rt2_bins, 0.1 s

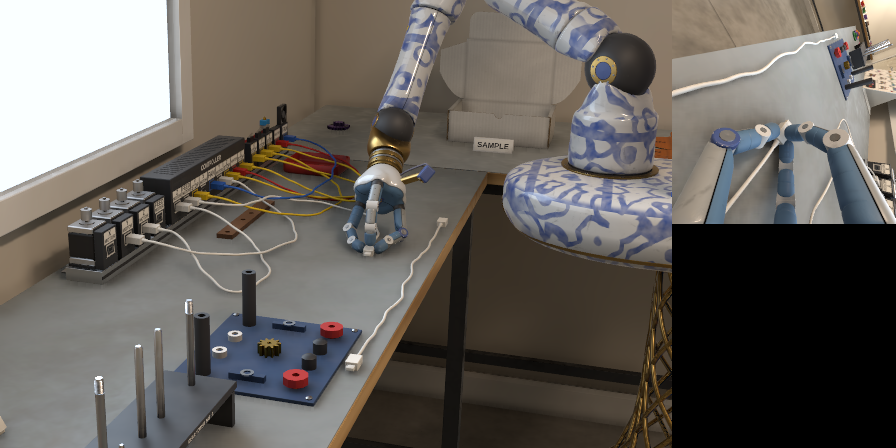R 415 234 16, -6 82 -57, 84 35 41, 10, tips 0 -14 144, 9 5 142, -12 11 145. Base. Camera 70 1689 527, 25 -92 -31, -96 -27 2

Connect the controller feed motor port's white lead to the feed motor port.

0 127 127 131 128 128 128 255 128 128 128 128 128 128 128 127 128 128 128 128
